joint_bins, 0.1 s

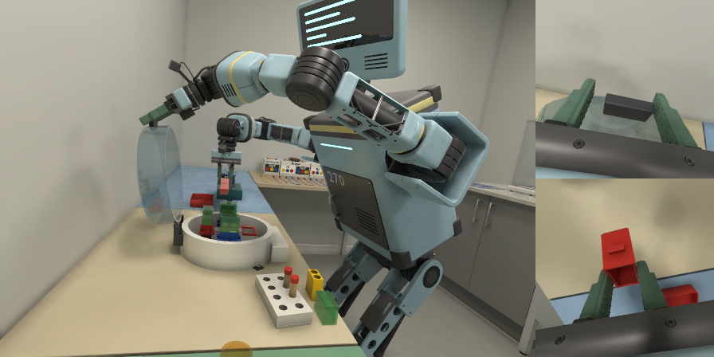R joints 127 67 -99 120 -86 89 -28, 431 -321 156, -1 0 -100, 99 -16 -1, 29. L joints 141 -2 -102 66 66 -63 71, 692 -86 361, 81 -13 -58, -15 -99 0, 68. Torso joints 397. Base. Camera 640 729 366, -34 -93 -17, -94 33 10

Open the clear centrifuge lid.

128 128 128 128 128 128 128 58 128 128 128 128 128 128 128 158 128 128 128 128
